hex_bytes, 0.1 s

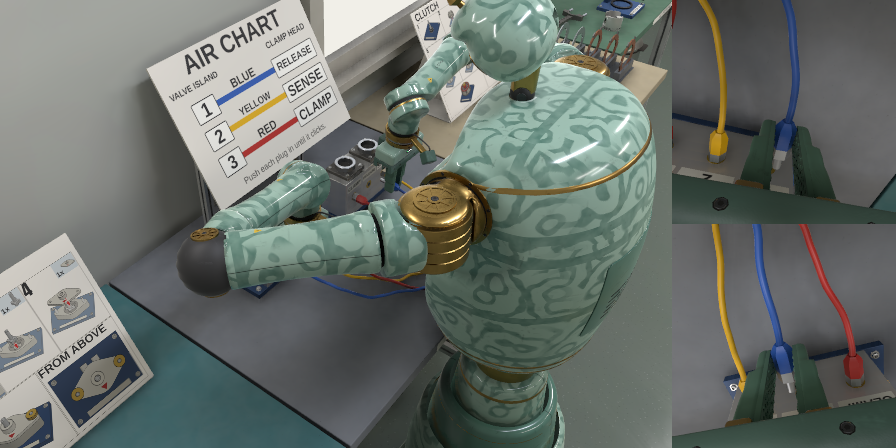R 123 955 1226, -7 100 6, -64 0 -77, 17. L -75 953 968, -8 100 6, -59 0 -81, 17. Base. Camera 1043, 0 66 75, 100 0 0

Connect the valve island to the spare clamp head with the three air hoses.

7DA80B8627F58007DAFFF7D480885D7F6806838FFF800800800
